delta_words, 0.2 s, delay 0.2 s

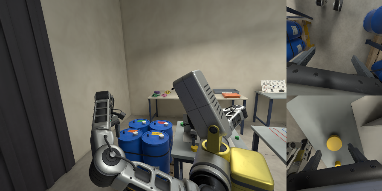R 380 631 969, 0 100 0, 51 0 86, 80. L -185 327 553, 0 100 0, -52 0 -85, 110. Base. Camera 712, -2 21 98, 100 8 0

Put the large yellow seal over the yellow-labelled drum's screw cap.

R right 1 down 48 tipaway 0 L right 0 B500500500
